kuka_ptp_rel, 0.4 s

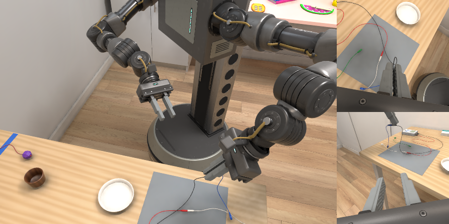R joints 67 -10 -81 94 -28 -25 -116, 393 330 104, 8 94 -34, 99 -2 17, 30. L joints 32 105 -30 104 -56 23 -96, 428 586 144, 49 -27 -83, -41 -91 6, 4. Torso joints 585. Camera 690 799 682, -38 -59 -71, -85 53 2

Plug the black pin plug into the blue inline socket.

L: PTP_REL {A1 -4.38, A2 -6.40, A3 -3.33, A4 0.84, A5 3.63, A6 -6.06, A7 -9.57}
L: GRIP(0.0)
